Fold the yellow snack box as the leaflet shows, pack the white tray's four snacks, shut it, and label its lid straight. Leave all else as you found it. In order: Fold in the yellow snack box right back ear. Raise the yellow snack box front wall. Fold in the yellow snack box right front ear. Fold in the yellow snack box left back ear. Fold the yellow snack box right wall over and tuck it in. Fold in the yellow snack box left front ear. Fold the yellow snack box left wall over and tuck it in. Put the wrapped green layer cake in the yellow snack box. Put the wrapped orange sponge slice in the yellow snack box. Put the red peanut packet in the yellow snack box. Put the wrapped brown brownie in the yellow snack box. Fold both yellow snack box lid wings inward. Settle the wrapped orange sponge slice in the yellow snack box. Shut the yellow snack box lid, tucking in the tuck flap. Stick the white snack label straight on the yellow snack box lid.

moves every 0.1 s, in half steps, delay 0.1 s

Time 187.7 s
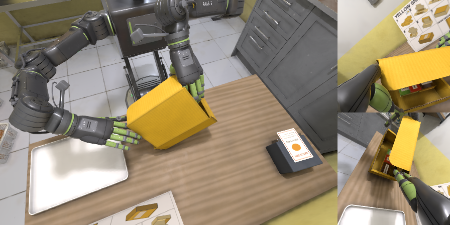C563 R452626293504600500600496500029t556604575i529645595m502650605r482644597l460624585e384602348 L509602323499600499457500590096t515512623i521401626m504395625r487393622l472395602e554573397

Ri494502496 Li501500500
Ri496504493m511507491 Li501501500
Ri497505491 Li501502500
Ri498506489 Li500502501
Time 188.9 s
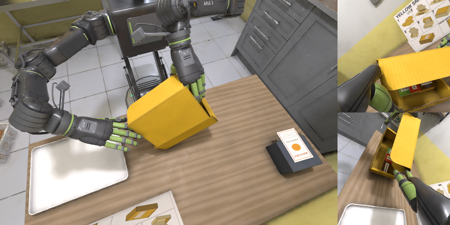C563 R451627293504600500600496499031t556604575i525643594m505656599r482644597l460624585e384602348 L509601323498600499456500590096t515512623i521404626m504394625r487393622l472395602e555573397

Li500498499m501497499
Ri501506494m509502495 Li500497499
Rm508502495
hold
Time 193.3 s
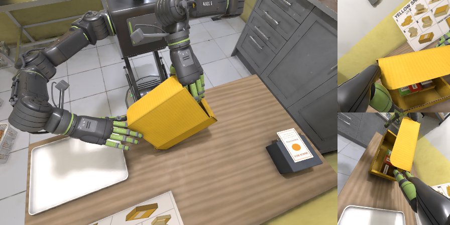C563 R452626293505600500600495500030t556604575i526642596m503656598r482644597l460624585e384602348 L509602323499600500457500590096t515512623i521402626m504394625r487393622l472395602e554573397

Ri498506492m508496505 Li500499500m500499500
Rm508495506
Ri498505494m508494507
hold
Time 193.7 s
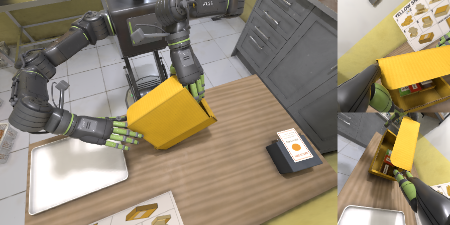C563 R452626293505600500600495500031t556604575i526643595m503657598r482644597l460624585e384602348 L509602323499600500456500590096t515512623i520402626m504394625r487393622l472395602e554573397

Rm509494507 Li501498499m501499500
Ri499505494m509494507
Rm509493508
Ri499505494 Li501500501
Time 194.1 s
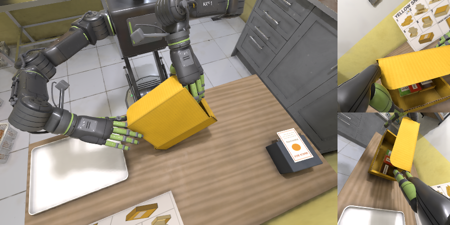C563 R452626293506600500600494500031t556604575i526643596m503656599r482644597l460624585e384602348 L509602323499600499456500590096t515512623i521403626m504393626r487393622l472395602e554573397

Ri499507491m509493507
Ri498507492 Li501500500
Ri498506493m510493507 Li501498499
Rm509491509 Li501496498
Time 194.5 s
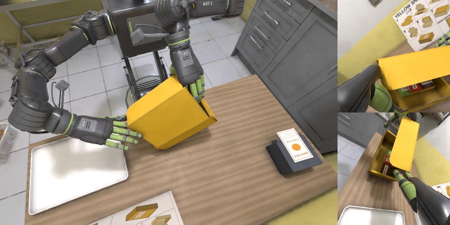C563 R452626293506600500600494500031t556604575i528645595m504655600r482644597l460624585e384602348 L509602323499600499456500590096t515512623i521404627m504394626r487393622l472395602e554573397

Ri497503496m509491509 Li501492497m501499499
Ri497503497 Li501490497
Li500488496
Ri496503496m510492508 Li500488496
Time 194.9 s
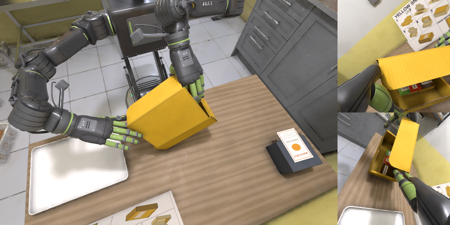C563 R452626293506600500600494500030t556604575i528644596m504653602r482644597l460624585e384602348 L509602324499600500457500590096t515512623i521402627m505394625r487393622l472395602e554573397

Li500488496m500499500
Li501489496
Li501491496
Ri495504495 Lm499500500
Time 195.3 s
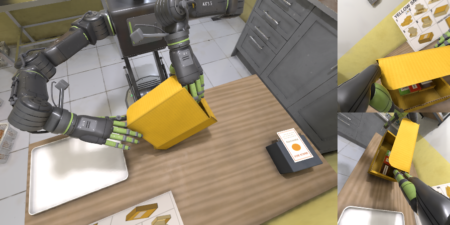C563 R452626293506600500600494500029t556604575i528643597m504653603r482644597l460624585e384602348 L509602323499600500457500590096t515512623i521393624m505393625r487393622l472395602e554573397

Ri495504494m510493507 Li501496498
R503498505m510493506 L499502502i501496498
R505496505500498506500i494504494 L503502503500502500500i501496498m500501500
R509490507498498508500e511482497 L509506507499502504500
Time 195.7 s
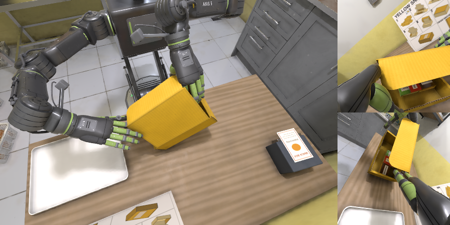C563 R452626293506600500600494500029t556604575i528642598m504653602r482644597l460624585e384602348 L509602323499600499457500590096t515512623i521393624m504393625r487393622l472395602e554573397

R514484508497500512500i494504495m511492507 L516510509498500508500i502496498
R520480512496500515500i494505494 L521514512497500510500
R523478513495498517500m511492508 L529518514494502513500
R527476514495498519500m511491508 L533522516493502517500
